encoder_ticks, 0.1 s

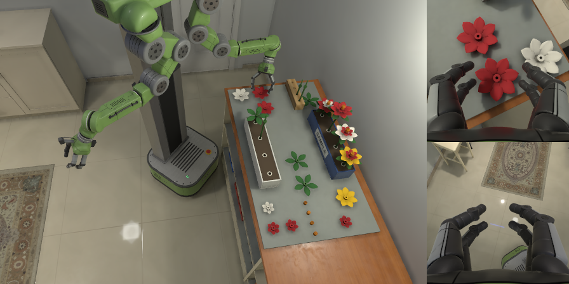R joints 96 -57 96 61 5 -78 138, -27 -632 215, -31 -54 -78, -87 50 0, 40, tips 18 -28 146, 18 28 147, -18 28 147, -18 -28 147. L joints 51 -20 54 54 81 -135 22, 359 347 59, 18 -54 -82, -95 -31 0, 84, tips 18 50 147, 18 -50 147, -18 -50 147, -18 50 146. Torso joints 844. Base. Camera 791 -777 1314, -30 44 -85, 81 58 2
3136,1404,3143,2742,2110,1164,3624,40,18,-28,146,18,28,147,-18,28,147,-18,-28,147,2626,1820,2658,2667,2965,513,2295,84,18,50,147,18,-50,147,-18,-50,147,-18,50,146,844,0,0,2048

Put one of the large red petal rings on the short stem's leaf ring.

3135,1403,3143,2743,2110,1164,3624,40,18,-28,146,18,28,147,-18,28,147,-18,-28,147,2625,1825,2649,2666,2958,521,2288,84,18,50,147,18,-50,147,-18,-50,147,-18,50,146,844,0,0,2048
